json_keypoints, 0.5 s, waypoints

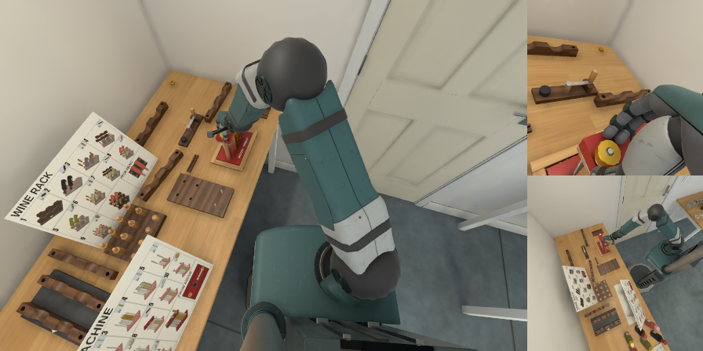R 528 365 198, -7 19 -98, 94 35 1, 36, tips 14 23 124, 24 71 125, 6 76 126. Base. Head 4 64. Camera 2 177 929, 44 3 -90, 6 -100 0
{"arm": {"points": [536.0, 341.7, 315.4, 502.0, 355.4, 197.8, 554.2, 374.7, 198.1], "thumb": [14.5, 22.8, 124.1], "index": [23.8, 70.7, 125.2], "middle": [6.4, 76.2, 125.7]}, "base": [0.0, 0.0, 0.000], "head": [0.065, 1.110]}

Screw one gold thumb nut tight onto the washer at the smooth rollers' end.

{"arm": {"points": [532.6, 360.3, 346.4, 506.4, 351.6, 226.7, 551.4, 379.5, 226.5], "thumb": [15.3, 22.8, 124.1], "index": [24.5, 70.3, 125.0], "middle": [6.5, 70.5, 124.8]}}
